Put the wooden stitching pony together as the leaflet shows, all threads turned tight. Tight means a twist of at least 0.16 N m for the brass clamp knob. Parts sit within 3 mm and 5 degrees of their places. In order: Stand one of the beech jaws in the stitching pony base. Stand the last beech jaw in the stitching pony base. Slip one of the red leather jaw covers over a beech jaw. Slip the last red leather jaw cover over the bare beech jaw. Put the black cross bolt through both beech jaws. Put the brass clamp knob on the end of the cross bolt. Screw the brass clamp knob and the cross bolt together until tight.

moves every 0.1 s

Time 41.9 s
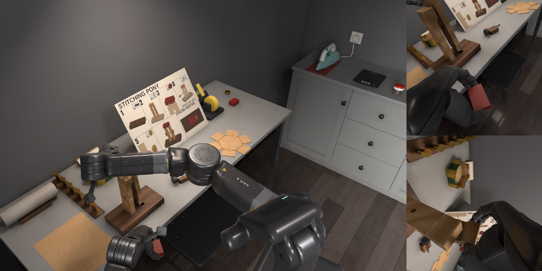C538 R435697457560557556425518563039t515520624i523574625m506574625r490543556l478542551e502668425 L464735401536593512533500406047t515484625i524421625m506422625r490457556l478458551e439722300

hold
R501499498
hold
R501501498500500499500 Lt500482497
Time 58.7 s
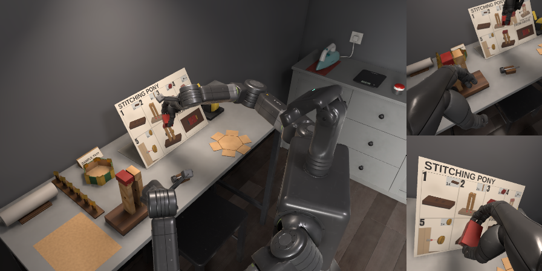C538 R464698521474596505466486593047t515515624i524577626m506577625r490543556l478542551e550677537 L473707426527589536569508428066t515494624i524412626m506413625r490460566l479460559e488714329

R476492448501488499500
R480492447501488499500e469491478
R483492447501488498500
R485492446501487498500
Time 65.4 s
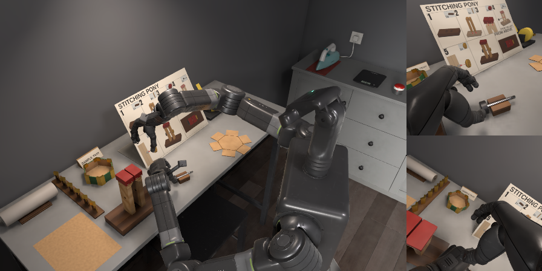C538 R449692476491599489422500563066t515506624i524587626m507587626r490540566l478539560e527671517 L470735484533582547552526419046t515484624i524423626m506423625r490460566l479461559e491728371

R500498497
hold
hold
R501499499
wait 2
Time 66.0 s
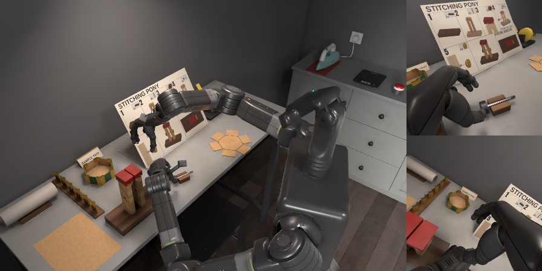C538 R449691475491599489422500563066t515506624i524587626m507587626r490540566l478539560e527671517 L470735484533582547552526419046t515484624i524423626m506423625r490460566l479461559e490728371

L503511502
L505523504t500497500i500503500m500503500
L506528504t500495500i500505500m500505500
L504521503t500495500i500506500m500505500
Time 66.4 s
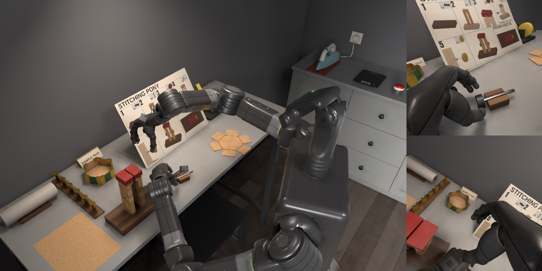C538 R449691475491599489422500563066t515506624i524587626m507587626r490540566l478539560e527671517 L471743486533582547552526419039t515480624i524426626m506427625r490460566l479461559e493731372

L502512501t500496500i500506500m500505500
Lt500496500i500506500m500505500
Lt500496500i500506500m500505500
Lt500496500i500506500m500505500
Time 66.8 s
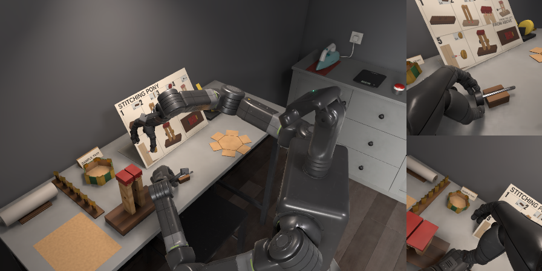C538 R449691475491599489422500563066t515506624i524587626m507587626r490540566l478539560e527671517 L472745486533582547552526419028t515476624i524433626m506433625r490460566l479461559e494733372

Lt500501500i500501500m500505500
Lm500505500
Lt500495499i500505499m500501499
L501497499t501485497i499509498m500503498r500500498l500499498
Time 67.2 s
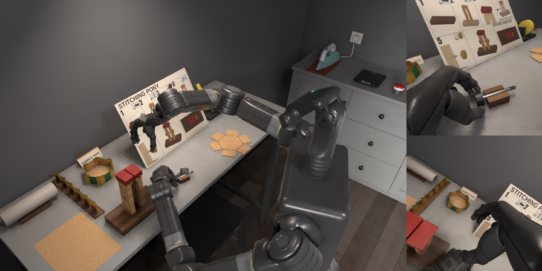C538 R449691476491599489422500563066t515506624i524587626m507587626r490540566l478539560e527671517 L472745486533582547552526419026t515477624i524435626m506436625r490460566l479461559e494733372

L501490499t501481495i499510497m500505497r500500497l501500497
L501481499t501483496m500506498r500500497l501499497
L501472499t502483496i498511497m500506498r500500497l501499497
L501470499t503484496r500500497
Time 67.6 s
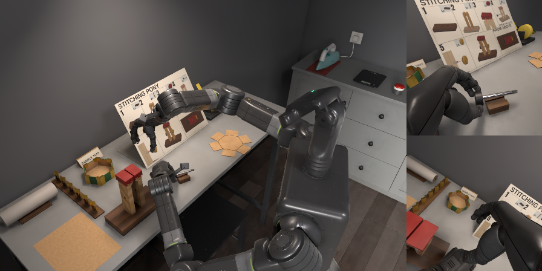C538 R449691475491599489422500563066t515506624i524587626m507587626r490540566l478539560e527671517 L472738486532582547552526419023t514474624i524435626m506437625r490460562l479460555e492731373

L501478500t504483496i498512497m500506498r500500497l500500498
L501490499t504482495i498513496r500500497l500500498
L501498499t504480494i497514495m500508497l500500498
Lt504478493r500499497l500499498
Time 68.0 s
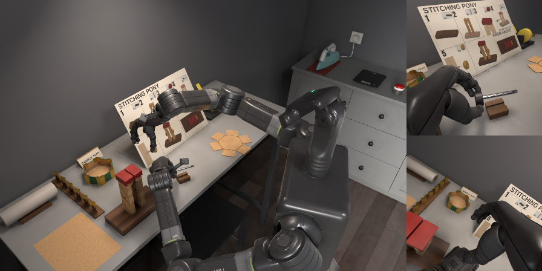C538 R449691476491599489422500563066t515506624i524587626m507587626r490540566l478539560e527671517 L472734486532582547552526419023t514474624i524435626m506437625r490460559l479460553e491728373

Li497514495
Ll500499499
Lr499499499l500499499
L501499498
hold
Lt505478493r500498499
hold
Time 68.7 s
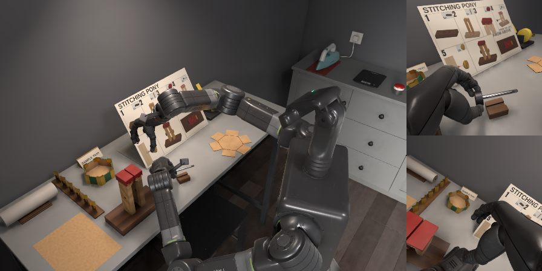C538 R449691475491599489422500563066t515506624i524587626m507587626r490540566l478539560e527671517 L472734486533582547552526419023t515474624i524435626m506437625r490458556l478458551e491729373

hold
B500498499
B499491496
B497481492
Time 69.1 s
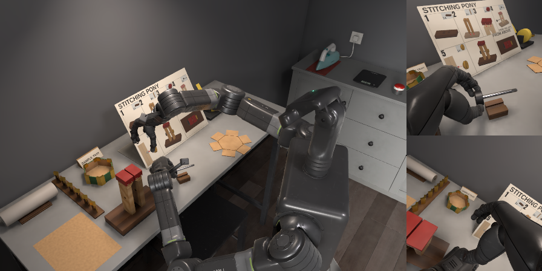C538 R450691476491599489422500563066t515506624i524587626m507587626r490540566l478539560e528671518 L472734487533582547552526419023t515474624i524435626m506437625r490457556l478458551e491729375

B495470487
B493461483
B492452480
B491446477
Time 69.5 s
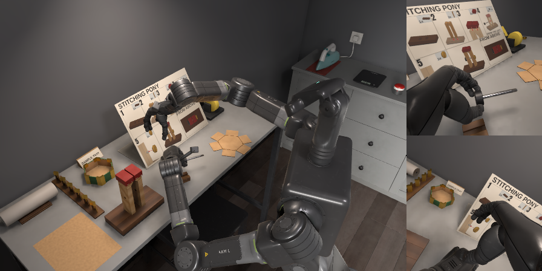C538 R460691496490599489425500567066t515506624i524587626m507587626r490540566l478539560e540671534 L483734505535582545548526416023t515474624i524435626m506437625r490457556l478458551e497729392

B491442475
B490439474
B490439474
B489440474
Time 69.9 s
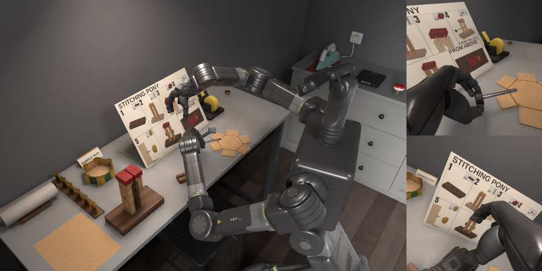C538 R479691527489599490430500572066t515506624i524587626m507587626r490540566l478539560e561671559 L502734534538582543542526413023t515474624i524435626m506437625r490457556l478458551e508729420

B490443475
L501498498t505479494i497516495 B491448477
B493455480
B494462484
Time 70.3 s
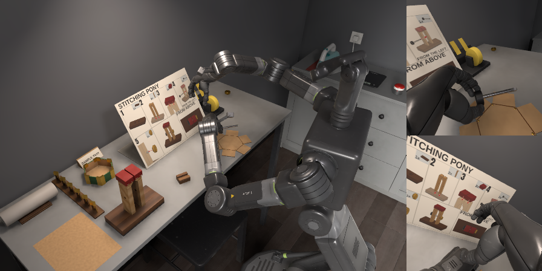C538 R498691554488599490436500576066t515506624i524587626m507587626r490540566l478539560e582671579 L522734559541582540536526410023t516474624i524434626m506437625r490457556l478458551e519729444

B496471488
B497481492
hold
Lt502478493
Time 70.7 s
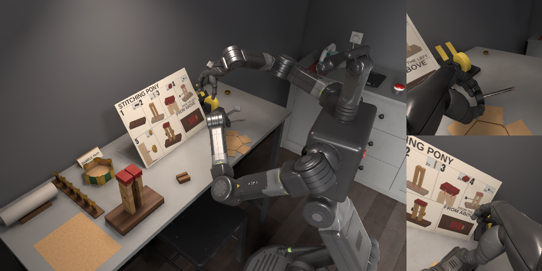C538 R506691564488599491437500578066t515506624i524587626m507587626r490540566l478539560e590671586 L530734569542582539534526409023t517474624i524434626m506438625r490457556l478458551e524729454

hold
hold
hold
hold
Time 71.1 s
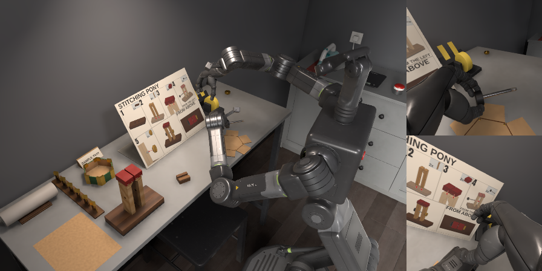C538 R505691562489599491437500578066t515506624i524587626m507587626r490540566l478539560e590671586 L529734567542582539534526409023t516474624i524435626m506437625r490457556l478458551e524729454

hold
hold
hold
hold
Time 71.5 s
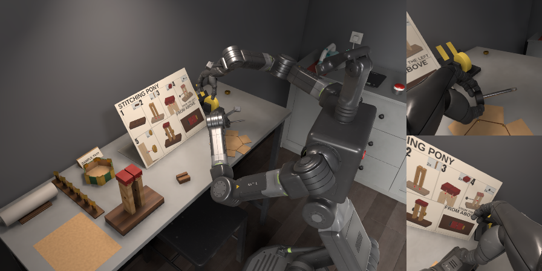C538 R505691563488599491437500578066t515506624i524587626m507587626r490540566l478539560e590671587 L529734568542582539534526409023t516474624i524435626m506437625r490457556l478458551e524729454

hold
R502502511500502499500t500505500i500497500m500495500 L499498489498499498500
R504506525500503499500t500511500i500491500 L498497477495497495500
R506510539500505498500t499505500i500491500m500495500 L495496463492495492500
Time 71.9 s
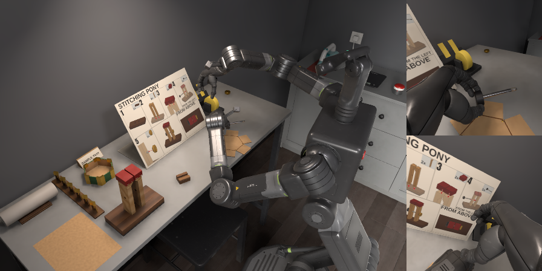C538 R506693568489599491439501579058t516511624i524583626m506584626r490540566l478539560e591672588 L529734564544582537536522409023t516474624i524435626m506437625r490457556l478458551e523729451

R507512546500506497500t499504500i500496500m500495500 L494496454490493490500
R508514551500507497500t499500500m500499500 L494496449488492489500
R508515553500508497500t500507499i500497499m500497499r500500499l501500499e516505511 L495495447487492489500
R510515553500508497500t500501500i500499500m500497500r500500501l501500500 L496494447487492489500
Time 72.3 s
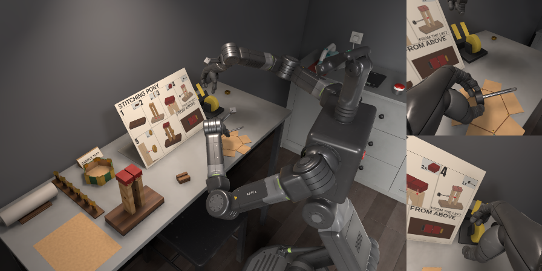C538 R508699588493599491447504585049t515515624i524578625m506580625r490540566l478539559e598675592 L526732544552580530548502412023t516474624i524435626m506437625r490457556l478458551e519729437

R512513553501507498500t501504500i500497500m500497500r500500501 L497495447488491490500
R514512553501507498500t500499500i500501500 L498495448488491490500
R516511553501507498500 L498495448487490490500
R517512552501507498500t500499500i500501500 L499495449487490490500
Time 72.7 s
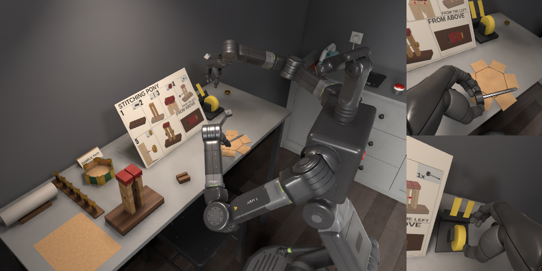C538 R514704610495600492456505590045t515517624i524577625m506577625r490540566l479539560e603677596 L525731523559577524558480421023t516474624i524435626m506437625r490457556l478458551e517728423

R519513551501507499500e513502507 L500495449487490491500
R520515550501507499500 L501495450487490491500e499487464
R520517549502507499500 L501494450487489491500t502478494m500507498e500485464
R520522546502507498500 L501493452488489492500
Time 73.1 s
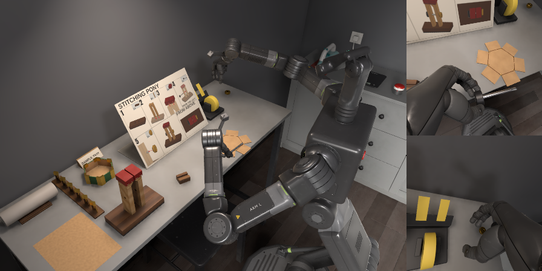C538 R521711631497600494465505594046t515516624i524577625m506577625r490540566l479539560e609678598 L526729503565573520565460435023t516474624i524435626m506437625r490457556l478458551e516723408

R521529544502507498500 L502496456489490492500
R521531542502507499500 L502496465491493494500
R521533540503507499500 L501497475493495495500
R520535537503506499500 L501498487
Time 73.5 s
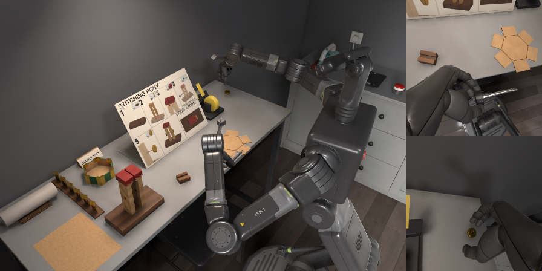C538 R529724649499600496474503597046t515516624i524577625m506577625r490540566l479539560e611683599 L526727489569570519568447449023t515474624i524435626m506437625r490457556l478458551e518719398

R519534534503506499500 L501498495
R515527526502505499500
R511518518502504500500 L500499499
R505508509
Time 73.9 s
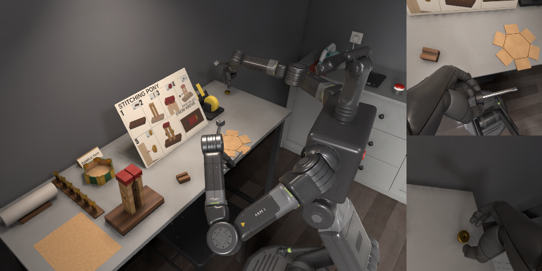C538 R536736661500600499481501598046t515516624i524577625m506577625r490540566l479539560e611688599 L526727488570569519567446450023t515474624i524435626m506437625r490457556l478458551e518718397

hold
R500498498
hold
R501499499
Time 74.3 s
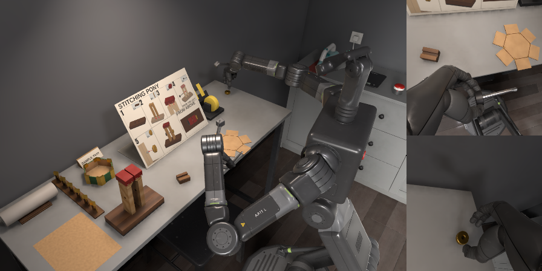C538 R536736662500600500482500598046t515516624i524577625m506577625r490540566l479539560e611689599 L526727488570569519567446450023t515474624i524435626m506437625r490457556l478458551e518718397

hold
R500500499
R500506499
R501514499
R501520499500500499500
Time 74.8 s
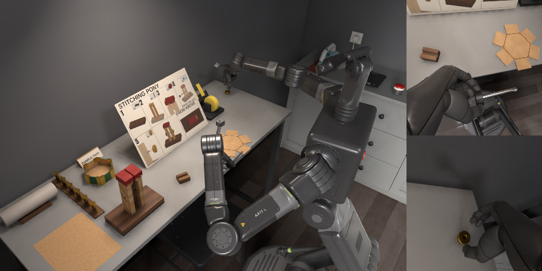C538 R536739662500600500481500598046t515516624i524577625m506577625r490540566l479539560e611690598 L526727488570569519567446450023t515474624i524435626m506437625r490457556l478458551e518718397

R501521499t500503500i500497500m500497500
R500517499t500505500i500495500m500495500
R501512499i500495500m500495500
R501506499t500504500i500495500m500495500
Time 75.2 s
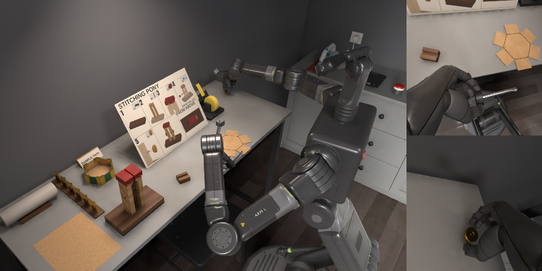C538 R536747662500600500482500598037t515520624i524573625m506573625r490540566l479539560e610693598 L526727488570569519567446450023t515474624i524435626m506437625r490457556l478458551e518718397

Rt500504500i500495500m500495500
Ri500495500m500495500
Rt500504500i500495500m500495500
Rt500504500i500495500m500494500
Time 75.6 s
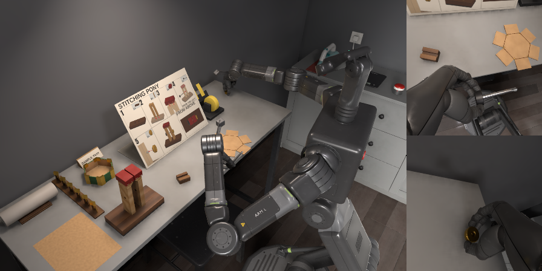C538 R536748662500600500482500598028t515524624i524567626m506567626r490540566l479539560e610694597 L526727488570569519567446450023t515474624i524435626m506437625r490457556l478458551e518718397

Rt500499500i500495500m500500499
Rt500502500i500499500m500498499
R501497499t501511498i499496499m500495498r500500498l500500499
R501490499t502520495i499493497m499491497r500500497l500500497
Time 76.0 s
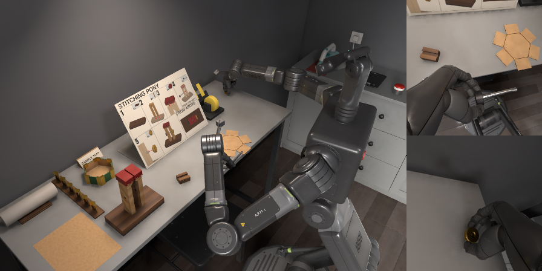C538 R536748662500600500482500598027t515523625i524564626m506566625r490540566l479539560e610694598 L526727488570569519567446450023t515474624i524435626m506437625r490457556l478458551e518718397

R501481499t502521494i499491497m499490497r500500497
R500472499t501521494i499490497m499489496r500500497l501500497
R500468499m500489496r500500497e500484502
R500477499t501522493i498489496m500488495r500500497l501501498
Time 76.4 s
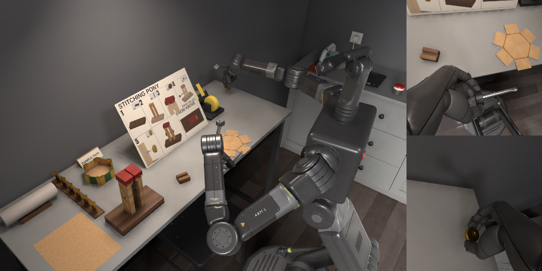C538 R536739662500600500481500598024t515526624i524564625m506565625r490540562l479539556e610690598 L526727488570569519567446450023t515474624i524435626m506437625r490457556l478458551e518718397

R501489499t502523493r500500497l500500498
Ri498489497l500500498
Rr500501497l500500498
hold
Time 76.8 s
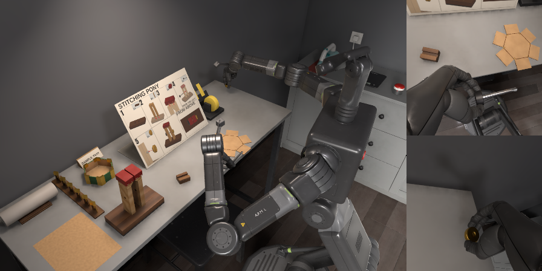C538 R536736662500600500482500598023t515526624i524564625m506565625r490540559l479540553e610688599 L526727488570569519567446450023t515474624i524435626m506437625r490457556l478458551e518718397

R502497494498500501500
R503494485495500503500r499501499l500501499
R505492474490500505500
R506489463486500507500
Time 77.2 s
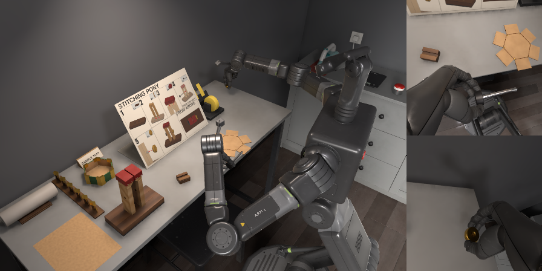C538 R537735656497600493481506598023t515526624i524563625m506565625r490541557l479541552e615688600 L526727488570569519567446450023t515474624i524435626m506437625r490457556l478458551e518718397

R507488457483500508500r500501499l500501499
R508487454482501508500
R508487453481501508500
R508487452481500508500e526501504
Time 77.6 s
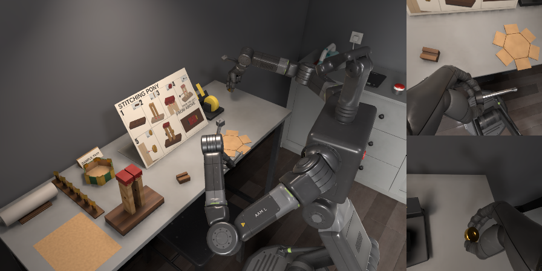C538 R539731640487595473481524595023t515526624i524563625m506565625r490542556l478542551e626689603 L526727488570569519567446450023t515474624i524435626m506437625r490457556l478458551e518718397

R508487451481500508500e524499504
R508486451481501508500
R508486450481501508500
R508485450481501508500
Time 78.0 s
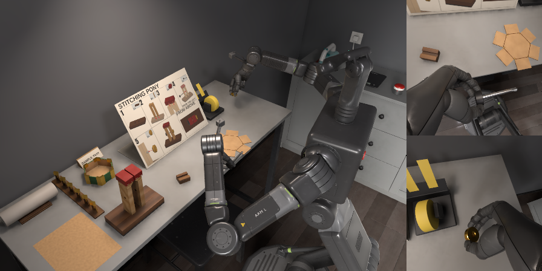C538 R541725618475582448477547585023t515526624i524564625m506565625r490542556l478542551e636690604 L526727488570569519567446450023t515474624i524435626m506437625r490457556l478458551e518719397

R507485450480501507500
R506485449480501507500
R506485449480500506500
R506485450481500506500
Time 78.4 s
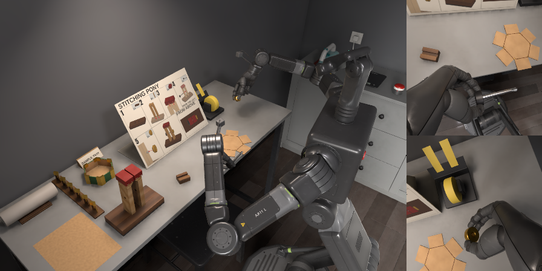C538 R544719597467562429473566570023t515526624i524564625m506565625r490542556l478542551e643691604 L526727488570569519567446450023t515474624i524435626m506437625r490457556l478458551e518719397

R505487457484501505500
R504490466487501504500
R503493478491500503500
Lt504479493i498517494
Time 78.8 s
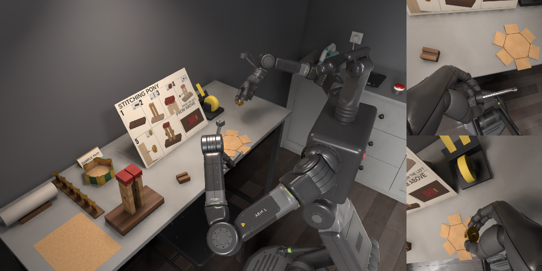C538 R545714583463546420469576558023t515526624i524564625m506565625r490542556l478542551e648692604 L526727488570569519567446450023t515474624i524435626m506437625r490457556l478458551e518719397

hold
R500499499
hold
hold
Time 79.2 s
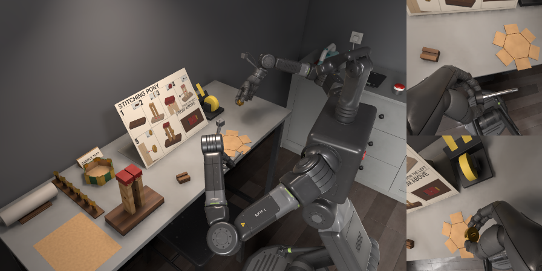C538 R545714582463545419469576557023t515526624i524564625m506565625r490542556l478542551e648692604 L526727488570569519567446450023t516474624i525435626m507437625r490457556l478458551e518719397

B500503499
B501510498
B501518496
B502525494
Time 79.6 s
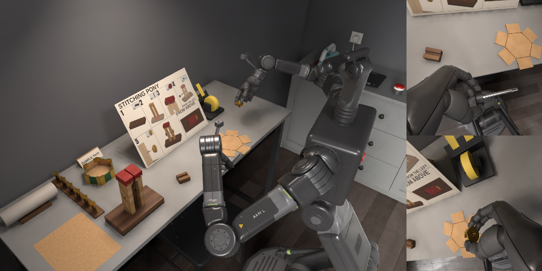C538 R544714579462545419469576557023t515526624i524564625m506565625r490542556l478542551e647692600 L524727485570570518567446449023t516474624i525435626m507437625r490457556l478458551e515719394

B502532492
B503539491
B503545490
B503550488
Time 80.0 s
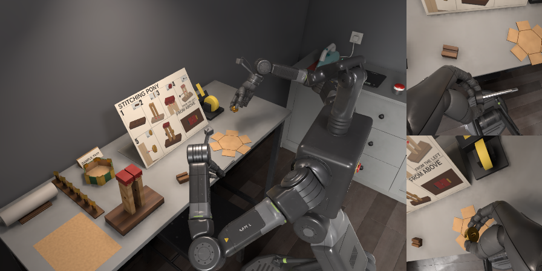C538 R537714567460545420471576558023t515526624i524564625m506565625r490542556l478542551e641692587 L515727473570569516566446448023t516474624i525435626m507437625r490457556l478458551e505718384

B504555487
B505559486
B505564485
B505566484
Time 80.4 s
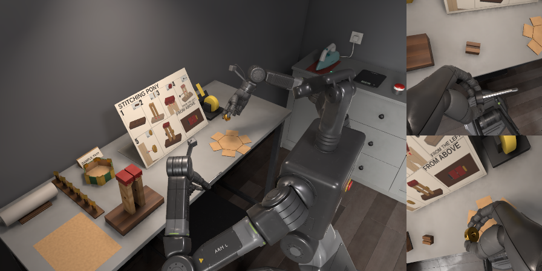C538 R526714549457545422473576559023t515526624i524564625m506565625r490542556l478542551e631692566 L500727457571569513563446445023t516474624i525435626m507437625r490457556l478458551e487719369

B505568484
B505571483
B505571483
B506572483
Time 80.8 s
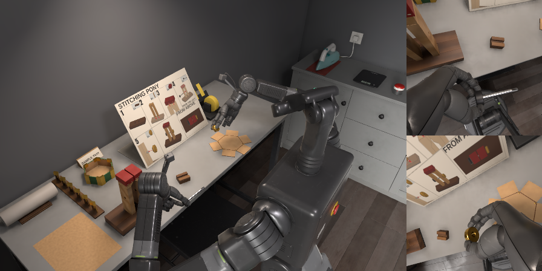C538 R513714529453546424476576560023t515526624i524564625m506565625r490542556l478542551e619692541 L483727438571569510561446442023t516474624i525435626m507437625r490457556l478458551e465719351

B506570484
B505569484
B505566484
Lt505479494i496517494 B505563485
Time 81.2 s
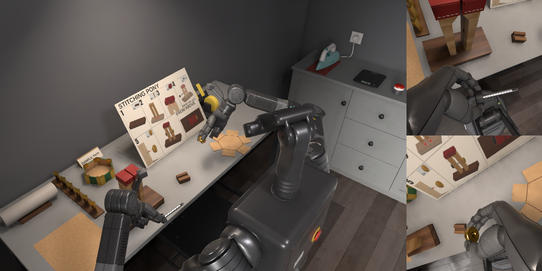C538 R499714511450546427479576562023t515526624i524564625m506565625r490542556l478542551e606692517 L464727421572569506558446439023t516474624i525435626m507437625r490457556l478458551e443719335

B505560486
B504555487
B503550488
B503545490
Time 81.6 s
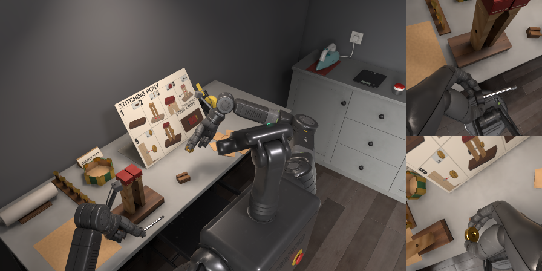C538 R487714496447546428481576562023t515526624i524564625m506565625r490542556l478542551e594692498 L449727408572569504555446437023t518474624i524435626m506438625r490457556l478458551e424719323

B503539491
Ri498489496m500489496r500501500 Lt502478493m500505497 B502531492
B501524494
B501517496
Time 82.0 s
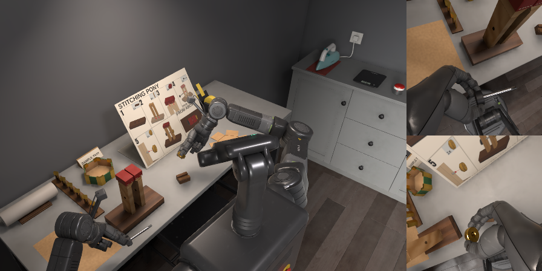C538 R481714488446546429482576563023t515526624i523563625m507565625r490543556l478542551e587692487 L441727401572569502554446436023t517474624i524435626m506438625r490457556l478458551e413719316

B501510498
hold
hold
Lt502479494
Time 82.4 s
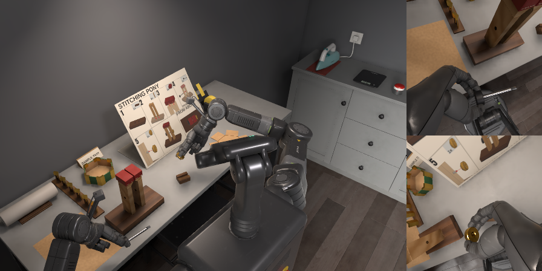C538 R480714488446546430483576563023t515526624i523563625m507565625r490543556l478542551e585692485 L440727401572569502554446436023t517474624i524435626m506438625r490457556l478458551e411719314

hold
hold
hold
R494501495498500502500 L492498505498499498500
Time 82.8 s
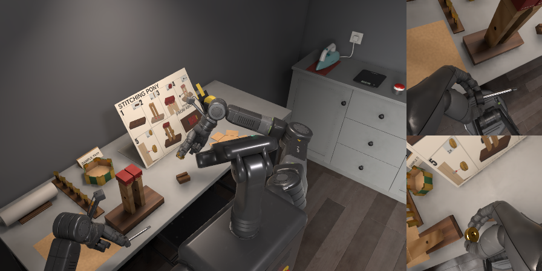C538 R480714488446545430482576563023t515526624i523563625m507565625r490543556l478542551e585692485 L440727401572569502554446436023t516474624i524435626m506437625r490457556l478458551e411719314

R489505491497500505500 L483497513495498496500
R481509486494500508500 L471496522492496494500
R476511482493500510500 L464496527489494492500e490486534
R470513477491500512500 L458496530487492492500e489478537
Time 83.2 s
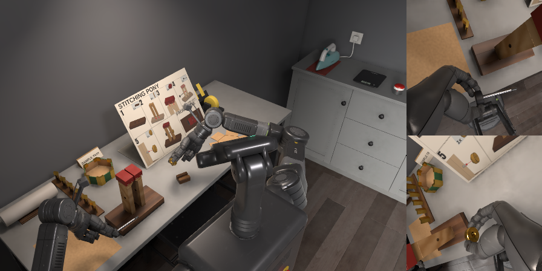C538 R472718482441533426473579556023t515526624i523563625m507565625r490543556l478542551e583696485 L428726410578562498552433447023t516474624i524435626m506437625r490457556l478458551e408716325

R468515474490500513500 L457496530487491492500e490473538
R467515472490500514500 L463497529489491493500e492473536
R468515472491501514500 L475498526491493495500e496479533
R470513472491501513500 L491498520495496498500
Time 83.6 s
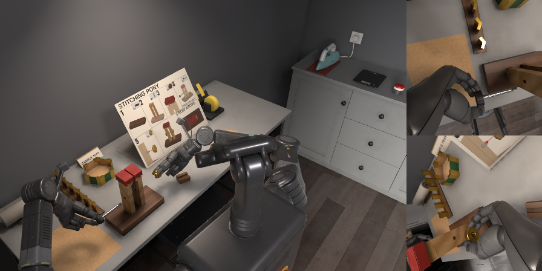C538 R458723471437510423458579545023t515526624i523563625m507565625r490543556l478542551e578706484 L415725422584554498550421464023t516474624i524435626m506437625r490457556l478458551e405706339

R473511474492501511500 L503498515
R479506479495501507500 L506500507500499500500t501479494m500506498
R486502484 L503499502
R493499490
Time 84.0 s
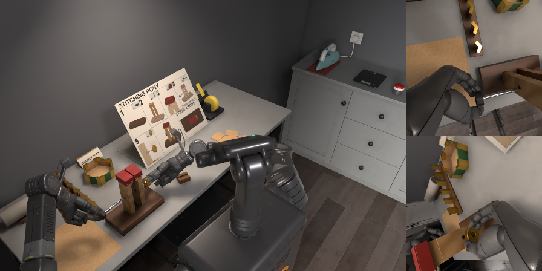C538 R450726463436500423452578540023t515526624i523563625m507565625r490543556l478542551e572713483 L416725425584554498550421465023t514474624i524435626m506437625r490457556l478458551e406705344

hold
R500499499
hold
Lt504479494
hold
